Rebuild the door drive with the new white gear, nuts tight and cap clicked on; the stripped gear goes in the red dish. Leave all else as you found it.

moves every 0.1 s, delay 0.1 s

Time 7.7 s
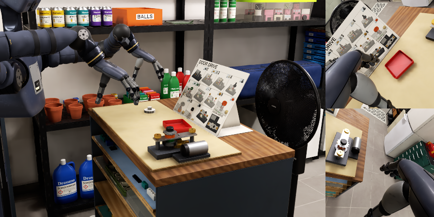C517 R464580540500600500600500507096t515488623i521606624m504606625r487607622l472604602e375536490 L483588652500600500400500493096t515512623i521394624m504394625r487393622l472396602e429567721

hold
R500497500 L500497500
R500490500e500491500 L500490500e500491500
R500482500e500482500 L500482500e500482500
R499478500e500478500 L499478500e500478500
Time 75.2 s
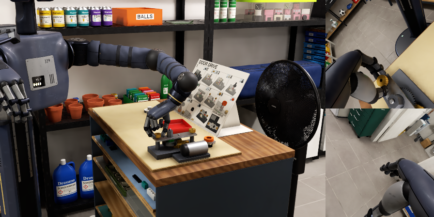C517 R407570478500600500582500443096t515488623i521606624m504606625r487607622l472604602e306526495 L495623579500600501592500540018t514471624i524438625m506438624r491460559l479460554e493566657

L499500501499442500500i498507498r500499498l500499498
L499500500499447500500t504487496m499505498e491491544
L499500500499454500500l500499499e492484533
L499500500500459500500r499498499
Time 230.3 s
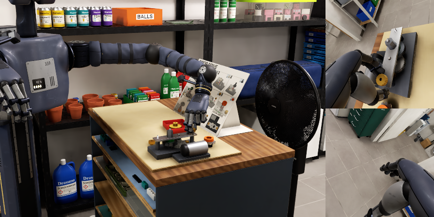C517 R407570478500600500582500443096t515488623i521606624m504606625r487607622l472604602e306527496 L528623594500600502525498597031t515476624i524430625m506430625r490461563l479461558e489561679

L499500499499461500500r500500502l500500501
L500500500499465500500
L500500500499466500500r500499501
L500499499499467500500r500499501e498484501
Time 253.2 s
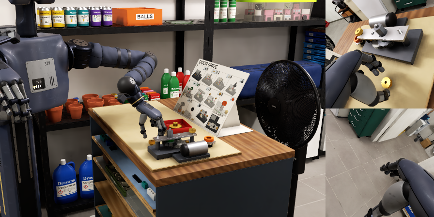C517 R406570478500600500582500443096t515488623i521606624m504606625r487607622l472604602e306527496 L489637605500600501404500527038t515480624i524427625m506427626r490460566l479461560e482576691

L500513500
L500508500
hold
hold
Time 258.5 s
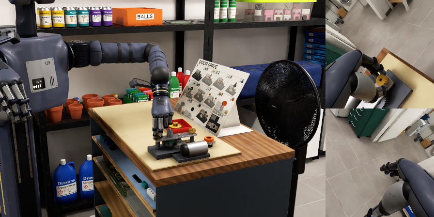C517 R407570478500600500582500443096t515488623i521606624m504606625r487607622l472604602e306527496 L495623579501600500508500600018t514469624i524437625m506437626r490457556l478458551e488564681

L500501501500540501500
L500502500501545501500
L500502500501551500500e510508461
L500502500500554500500
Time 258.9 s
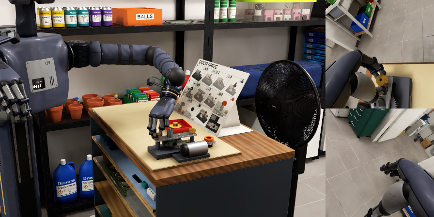C517 R406570478500600500582500443096t515488623i521606624m504606625r487607622l472604602e306527496 L496623579501600500567500574018t515469624i524436625m506437625r490457556l478458551e491567669

L500501500500554500500
L500501500501552500500e504501451
L500502500501548500500
L500501500501538500500
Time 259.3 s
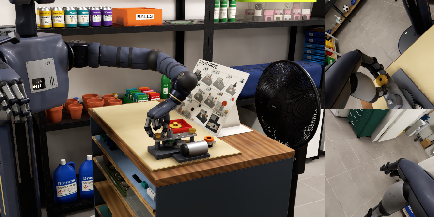C517 R407570478500600500582500443096t515488623i521606624m504606625r487607622l472604602e306527496 L496623579500600499600500508018t515470624i524436625m506437625r490457556l478458551e493568650

L500501500501527500500t501491498i499505499m500504499e499498474
L500501500501515500500t500497499i500502499m500501499
L500501501501506500500t500501500i500499500m500499500
Lt499502500i500498500m500497500
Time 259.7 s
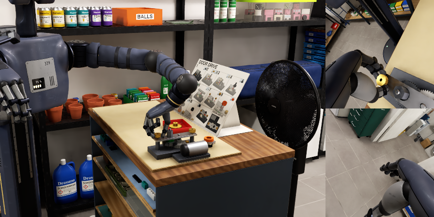C517 R406570478500600500582500443096t515488623i521606624m504606625r487607622l472604602e306527496 L495623579500600499598500482020t515471624i525436625m506436625r490457556l478458551e493567643

L499501501501498500500t500503500i500497500m500496500
L499501501500490500500t500504500i500496500m500496500
L499500501500481500500t500504500i500496500m500495500r500502504l501502504
L499499501500468500500i499497500m500497500l500501503e501498530
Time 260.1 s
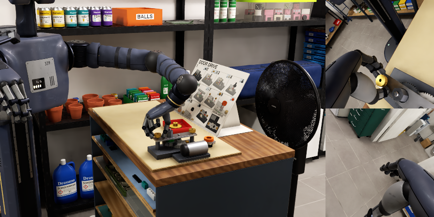C517 R407570478500600500582500443096t515488623i521606624m504606625r487607622l472604602e306527496 L495623579500600500600500497029t515475624i525431625m506431625r490458557l478459552e493568647

L500499500500457500500r500502507l501502505
L500499501499451500500l500501503
L500500501499448500500r500500504l500500503e494498550
L500499501499446500500r500500502l500500503
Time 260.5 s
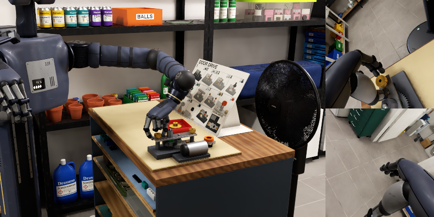C517 R407570478500600500582500443096t515488623i521606624m504606625r487607622l472604602e306527496 L495623579500600500579500562032t515477624i524430625m506430625r490460564l478460557e492567665

L500499500499447500500r500500502l500500502
L500499499499454500500e492485532
L500499499499460500500l501500501
L500499500499463500500l501501501
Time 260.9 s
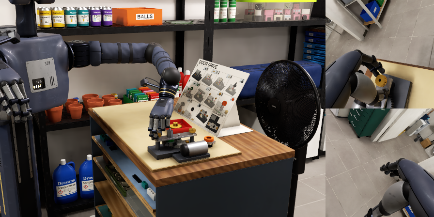C517 R406570478500600500582500443096t515488623i521606624m504606625r487607622l472604602e306527496 L495623579500600500521500598032t515477624i524430625m506430625r490460565l478460559e489562679

L499500501499465500500
Re500499500 L499500500500466500500e498501506
Re501499500 L499500499500465500500e499513501
L500500499500461500500e500526496
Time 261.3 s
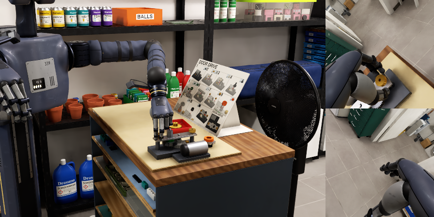C517 R406570478500600500582500443096t515488623i521606624m504606625r487607622l472604602e306527496 L495623579500600500469500595032t515477624i524430625m506430625r490460566l479461560e488563682

L501499500499456500500e502531488
L501499500499453500500
L501500500500452500500t500499500m500501500
L501499499500458500500t500495500i500509500m500505500
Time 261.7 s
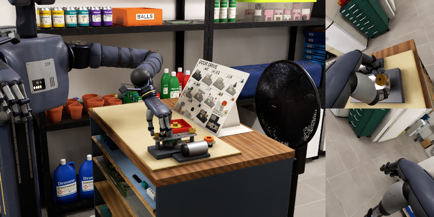C517 R407570478500600500582500443096t515488623i521606624m504606625r487607622l472604602e306527496 L495623579500600499417500555031t515476624i524430625m506430625r490460566l479461560e490572673

L499500499501469500500i500510500
L500500500501481500500t500495500i500505500m500505500
Lt500495500i500500499m500505500
Lt500499500i500502500m500501500
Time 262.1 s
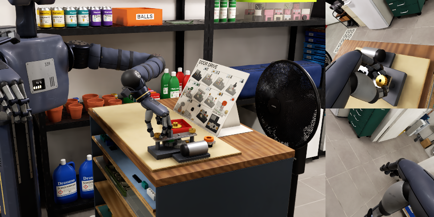C517 R407570478500600500582500443096t515488623i521606624m504606625r487607622l472604602e306527496 L495623579500600499404500527021t515472625i524436625m506435626r490460566l479461560e491575665

L499500501501500500500t500495498i499505499m500502499l500500499
Lt500491498i499507499m500504498r500500497l500500497
Lt500491498i499507498l501500497
L500500500500506500500t500493498r500500497
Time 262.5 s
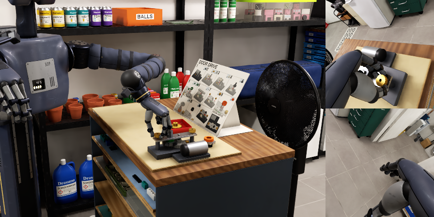C517 R407570478500600500582500443096t515488623i521606624m504606625r487607622l472604602e306527496 L495623579500600500404500527019t515471624i524437626m506435625r491460563l479461557e491575665

L500500501500514500500r500500497l501499497
L500501501500527500500t500492498
L500501501500539500500r499500497l500500498
L499500501500546500500t500490497m500504498r499500497l500500498
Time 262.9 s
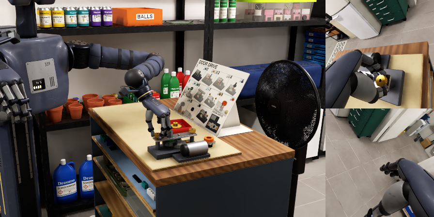C517 R406570478500600500582500443096t515488623i521606624m504606625r487607622l472604602e306527496 L495623579500600500420500560019t515471624i524438625m506436625r490460560l479460554e490573674

L499501501500549500500t501489497i499507498m500505498e492483529
L500501501500547500500t501489497r500499498l500499498e496471519
L500500501499542500500e499474507
L501500500499538500500t500490497i498507498r500499499l500499499
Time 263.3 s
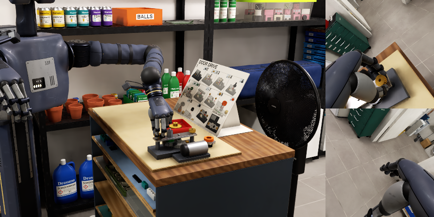C517 R406570478500600500582500443096t515488623i521606624m504606625r487607622l472604602e306527496 L495623579500600501476499597018t516470624i525438625m506435625r490459557l479460552e488564682

L501500500499538500500r500499499l500499499
L501500500500538500500
L501500500500538500500e506503483
L501500500500543501500r500498499
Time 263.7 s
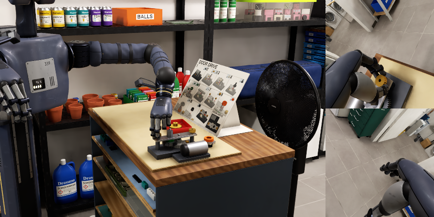C517 R406570478500600500582500443096t515488623i521606624m504606625r487607622l472604602e306527496 L495623579501600500531500595018t516470624i524438625m506436625r490459556l478459551e489565678

L501500500500549500500
L500500499500553500500e509507458
L500500499501554500500
L500500499501553500500
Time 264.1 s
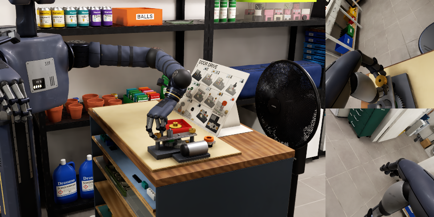C517 R407570478500600500582500443096t515488623i521606624m504606625r487607622l472604602e306526496 L495623579500600499588500548018t516470624i524438625m506436625r490457556l478459551e493568661

L500500499501550500500e503498450
L499500499501541500500
L499500499501530500500t498490497i499505498
L499500499501518500500t499495499i500502499m500502499
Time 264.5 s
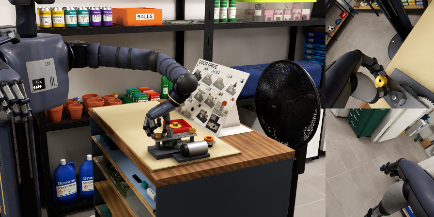C517 R407570478500600500582500443096t515488623i521606624m504606625r487607622l472604602e306527496 L495623579499600499599500489018t517471624i524439625m506437625r490457556l478459551e493567645

L499500499501508499500t499500500i500499500m500499500
Lt500501500i500498500m500498500
Lt500502500i500497500m500497500
L500500500500493500500t500503500i500496500m500496500
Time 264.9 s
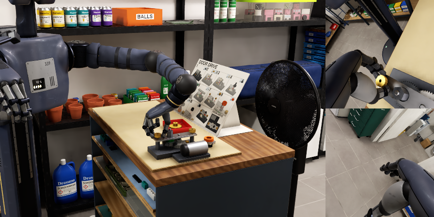C517 R407570478500600500582500443096t515488623i521606624m504606625r487607622l472604602e306527496 L495623579500600500598500482023t517474624i524436625m506435625r490457556l478459551e493567643

L500500500500484500500t499504500i500494500m500496500r500501502l500501502
L500500501500471500500t498504500m500497500r500502506l500502505e501499526
L500500501500460500500t498501500r500501504l500501504
L501499501500452500500t499500500r500503504
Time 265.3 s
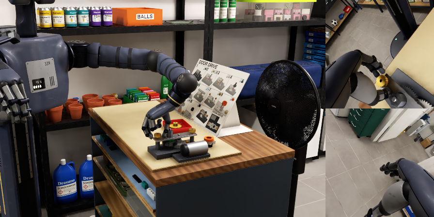C517 R407570478500600500582500443096t515488623i521606624m504606625r487607622l472604602e306527496 L495623579500600500598500522032t515477624i524430625m506430625r490459560l478460555e493568653

L500500501500448500500r500502504l501500502e495497550
L500499501499446500500
L500499500499446500500l500500502
L500499500499451500500r500500502l500500502e491487536
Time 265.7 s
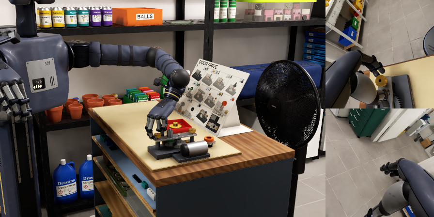C517 R407570478500600500582500443096t515488623i521606624m504606625r487607622l472604602e306527496 L495623579500600501554499584032t515477624i524430625m506430625r490461564l479460557e491566673

L500499500499458500500
L500499500499462500500r500499501
L499500500499463500500l500500501
L499500500499464500500
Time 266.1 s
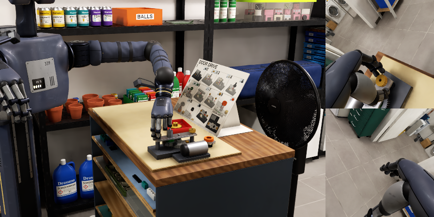C517 R407570478500600500582500443096t515488623i521606624m504606625r487607622l472604602e306527496 L495623579500600500497500600032t515477624i524430625m506430625r490460566l479460559e488561681

Re500500500 L499500500500464500500e499511503
L500499499500461500500e500527497
L501500500500456500500e502532488
L501500500499453500500
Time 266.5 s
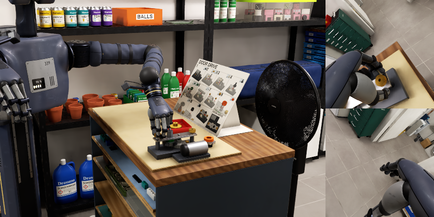C517 R406570478500600500582500443096t515488623i521606624m504606625r487607622l472604602e306527496 L495623579500600500450500586032t515477624i524430625m506430625r490460566l478460559e488566681

L501500499500451500500
L500499499500457499500t500492500i500508500m500507500
L500499499501468499500t500497500i500501500m500501500
L500500500501480500500t500493499i499503500m500502500r500500499l501500499
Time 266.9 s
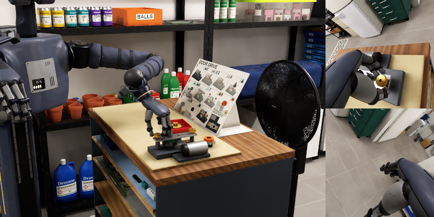C517 R406570478500600500582500443096t515488623i521606624m504606625r487607622l472604602e306527496 L495623579500600499406501534023t515472624i524434625m507434625r490460566l478460559e491574667

L500501501t500496500i500505500m500504500r499500500l501501500
Lt500499500i500505500m500504500
Lt500502500i500505500m500501500r500500501l500500501
Lt500495499i499501499m500501499
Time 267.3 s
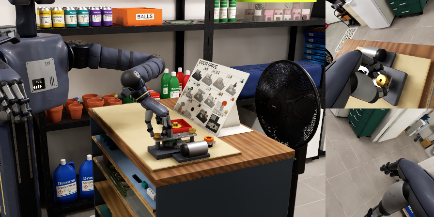C517 R407570478500600500582500443096t515488623i521606624m504606625r487607622l472604602e306527496 L495623579500600499404501527021t515472624i524437626m507435625r490460566l479461559e491575665

L499500500501505500500t501490498i499503499m500503499r500500497l500500498
L499500501500513500500
L500500501500525500500i499506499m500504499r500500497l501500497
L500501500500538500500t500492498i499506498m499505498r500500497l501499497
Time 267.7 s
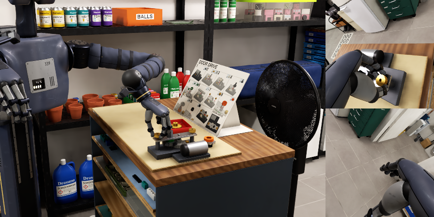C517 R406570478500600500582500443096t515488623i521606624m504606625r487607622l472604602e306527496 L495623579500600500411500546019t516470624i524436626m507436625r490460563l479461557e490574670

L500501500500546500500t499491498i499507498
L500501501500549500500t499489497m500505498r500500497l500500498e492483529
L500501501500547501500t500488497i499507498r500500497l500500498e496472519
L500500500500542501500l500500498e499475509
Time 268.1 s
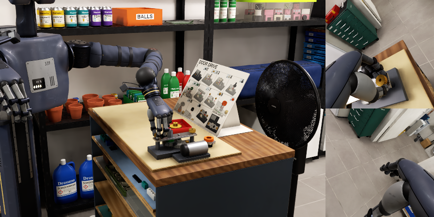C517 R407570478500600500582500443096t515488623i521606624m504606625r487607622l472604602e306526496 L495623579500600501461499592018t515470624i524437625m506436625r490460560l479460554e488567681

L500500500499538500500m500506498r500499498l500499498
L500500500499538500500
L500500500499539500500e504502489
L500500500500540500500r500499499l500499499
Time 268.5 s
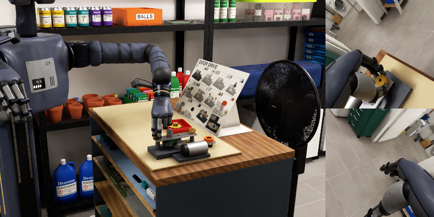C517 R407570478500600500582500443096t515488623i521606624m504606625r487607622l472604602e306527496 L495623579500600500517500599018t515470624i524437625m506436625r490459558l478459552e488565680

L500500500500544500500e508504475
L500501500500550500500
L500501500500553500500t500488496r499499499
L500501499500554500500
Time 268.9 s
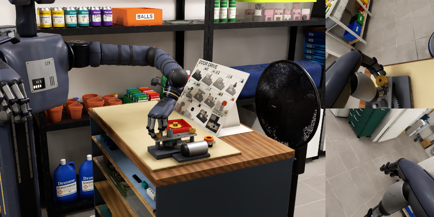C517 R407570478500600500582500443096t515488623i521606624m504606625r487607622l472604602e306527496 L495623579500600499577500564018t515470624i524437625m506436625r490458557l478458551e492568666

L499500499501553500500e505501450
L499500500501550499500
L499500500501541499500
L499500500501530500500t499488497i499505499m500503499r500499499
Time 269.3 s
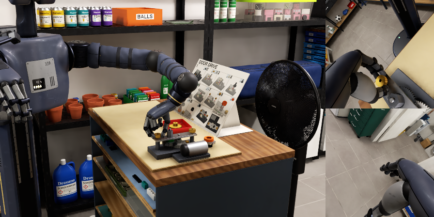C517 R407570478500600500582500443096t515488623i521606624m504606625r487607622l472604602e306527496 L495623579500600499600500498018t515471624i524438625m506437624r490458556l478458551e493568648

L499500500500518499500t500494499i500502500m500501500e500496482
L499500500500508499500t500500499i500499500m500499500r500501500
Lt500501500i500498500m500498500r500501500
L500500500501499500500t499502500i500497500m500497500
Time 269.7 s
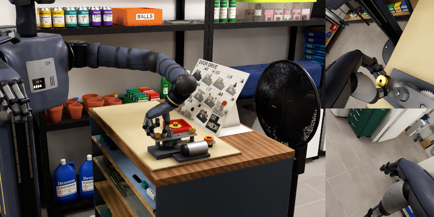C517 R407570478500600500582500443096t515488623i521606624m504606625r487607622l472604602e306526496 L495623579500600499598500481022t516473624i524437625m506436625r490458556l478458551e493567643

L500500500501492500500t499503500i500496500m500496500
L500500500500484499500t499504500i500494500m500495500r500500503l500501501
L500500500500472499500t500503500r500501504l501503503
L501500501500460500500t500501500r500501507l501502505e500500537
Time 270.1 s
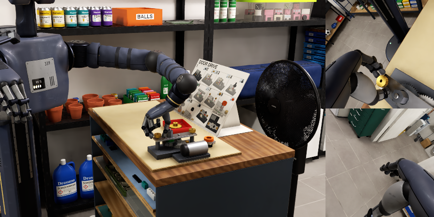C517 R406570478500600500582500443096t515488623i521606624m504606625r487607622l472604602e306527496 L495623579500600500600500505031t515477624i524431625m506431625r490459559l478460553e493568649

L501500501499452500500m500499501l500501503
L500499501499448500500r500500504l500500502
L500499501499446500500l500500502e492494551
L500500500499446500500r500500502
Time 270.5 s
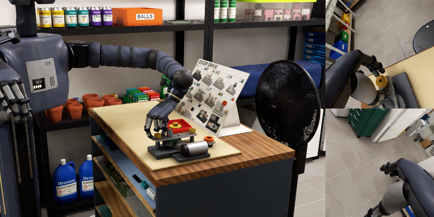C517 R407570478500600500582500443096t515488623i521606624m504606625r487607622l472604602e306527496 L495623579500600501569499572032t515477624i524430625m506430626r490459564l478461557e492567668

L500499500499451500500l501500502
L500499500499457500500l501500502
L500499500499460500500e494488519
L499500500499462500500
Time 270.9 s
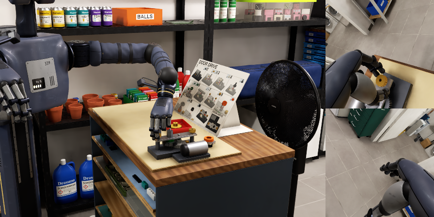C517 R407570478500600500582500443096t515488623i521606624m504606625r487607622l472604602e306527496 L495623579500600501509499600032t515477624i524430625m506430626r490460566l479461559e488563680

Re500500500 L499500500499464500500e497501507
L499500500500464500500e498517503
L500500500500460500500e500526495
L501500499499456500500e502528487
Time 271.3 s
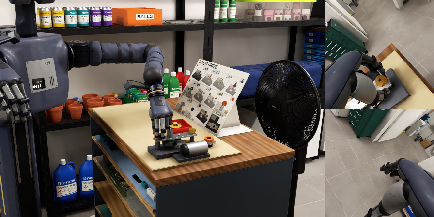C517 R406570478500600500582500443096t515488623i521606624m504606625r487607622l472604602e306526496 L495623579500600500455499589032t515477624i524430625m506430626r490460566l479461559e488568681

L501499499499453500500
L501499500500451500500t500499500i500501500m500501500
L500500499501458499500t500491500i500505500m500506500
L500500499501469499500t500490500i500505500
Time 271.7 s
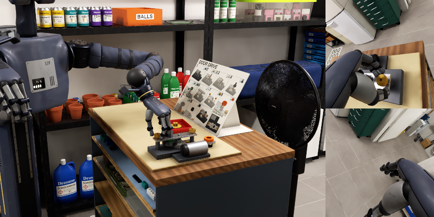C517 R406570478500600500582500443096t515488623i521606624m504606625r487607622l472604602e306526496 L495623579500600499409500542028t515475624i524432626m506432626r490460566l479461559e490575670

L500500500501482500500t500495500i500506500m500506500
L500500501501493500500t500501500i500506500m500501500
Lt501496499i500501500m500503499
Lt501490498i499502499m500505498r500500498l500500498
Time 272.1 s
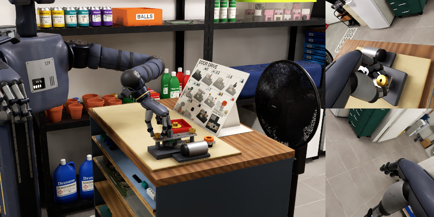C517 R407570478500600500582500443096t515488623i521606624m504606625r487607622l472604602e306526496 L495623579501600499404501527021t515472625i524436626m506435626r490460566l479461559e491576665

Lt501489497i499503498r500500497
Lm500504498r500500497l501500497
L500500500500502500500i499505499m500506498r500500497
L500500500500509500500r500500497l501499498
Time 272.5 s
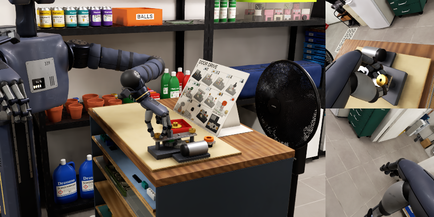C517 R407570478500600500582500443096t515488623i521606624m504606625r487607622l472604602e306526496 L495623579501600500404501528019t515470624i524436625m506436625r490460562l479461556e491576665

L500500500500520500500t500490498r500500497l500500498
L500501500500533501500e495489531
L500501500500543501500t500489497r500499497l500500498
L500500501500548500500t501488497l500499498
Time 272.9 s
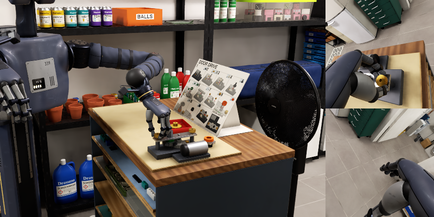C517 R407570478500600500582500443096t515488623i521606624m504606625r487607622l472604602e306527496 L495623579500600500420500560019t515470625i523437625m506436625r490460560l479461554e490574672

L499501501500549500500t501486496i499506498m500506498r500499498e494479523
L499501500500544500500m500507497r500499498l500499499e498473513
L500501500499539500500l500499499
L500501500499537500500r500499499
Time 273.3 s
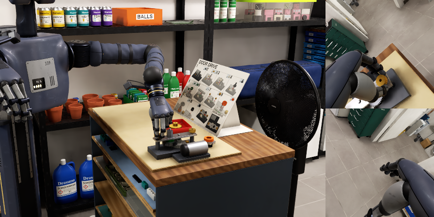C517 R407570478500600500582500443096t515488623i521606624m504606625r487607622l472604602e306526496 L495623579500600500483500599018t515470624i523437625m506436625r490458557l478459552e488565682

L500500500500538500500e503501492
L500500500500540500500e506499484
L500501500500543500500
L500501500500548500500
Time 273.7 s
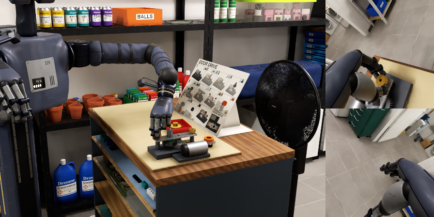C517 R406570478500600500582500443096t515488623i521606624m504606625r487607622l472604602e306527496 L495623579501600500541500591018t515470624i523437625m506436625r490458556l478459551e490566676

L499501500501552500500
L499501500501553500500e509504453
L499500499500553500500
L499500500500552500500
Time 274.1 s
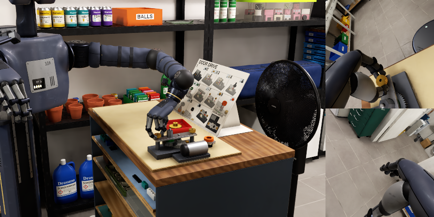C517 R407570478500600500582500443096t515488623i521606624m504606625r487607622l472604602e306527496 L495623579500600499593500537018t515470624i523437625m506437625r490458556l478459551e493568658

L499500500501546500500e501498456
L499500500501534499500
L499500500501522499500t500491498i500503499m500503499
L499500500501512499500t500498500i500501500m500501500
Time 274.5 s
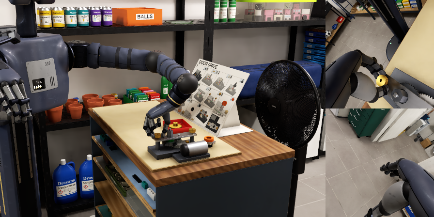C517 R407570478500600500582500443096t515488623i521606624m504606625r487607622l472604602e306527496 L495623579499600499599500486019t516471625i523437625m506437625r490458556l478459551e493568644

Lt500501500i500499500m500499500
Lt499502500i500497500m500497500
L499501501501496499500t499503500i500496500m500496500
L500500501500487500500t499504499i500495500m500494500r500501501l500500501
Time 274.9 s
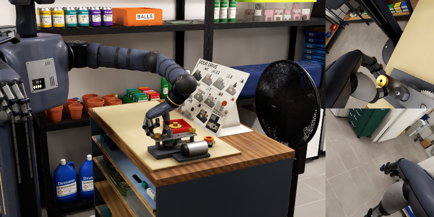C517 R407570478500600500582500443096t515488623i521606624m504606625r487607622l472604602e306527496 L495623579500600500599500484025t516474625i524434625m507434625r490458556l478459551e493568644

L500500501500477500500t499504499i500496500r500501504l500501504
L501500501500464500500t500502499l500501503e501499531
L500500500500455500500r500501507l501501505
L500500501499449500500l501501504
